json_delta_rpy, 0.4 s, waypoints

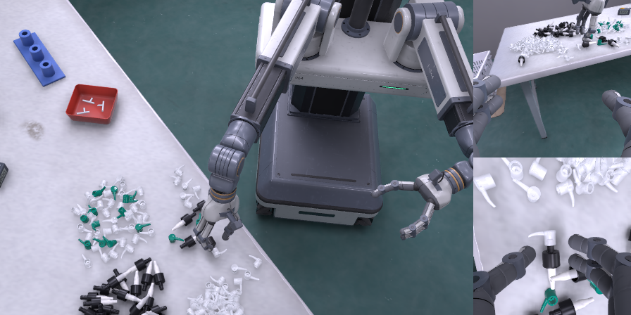R 691 -350 63, 32 -4 -95, 58 -78 22, 34, tips 0 -26 146, 12 25 147, -12 25 147. L 608 62 141, 47 -83 -29, -88 -44 -18, 108, tips 0 63 146, 12 -62 147, -12 -62 147. Camera 1194 -309 1208, -55 -1 -84, -9 99 5

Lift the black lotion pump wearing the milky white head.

{"right": {"position": {"x": 7.7, "y": -2.6, "z": -36.6}, "grip": 0.22, "thumb": {"thumb_x": 0.0, "thumb_y": 3.8, "thumb_z": -0.5}, "index": {"index_x": 0.0, "index_y": -3.6, "index_z": 0.0}, "middle": {"middle_x": 0.0, "middle_y": -3.6, "middle_z": 0.0}}, "left": {"rotation": {"roll": 0.0, "pitch": -0.1, "yaw": 0.0}, "grip": 0.83, "thumb": {"thumb_x": 0.0, "thumb_y": -1.9, "thumb_z": -0.5}, "index": {"index_x": 0.0, "index_y": 2.2, "index_z": -0.6}, "middle": {"middle_x": 0.0, "middle_y": 2.2, "middle_z": -0.6}}}
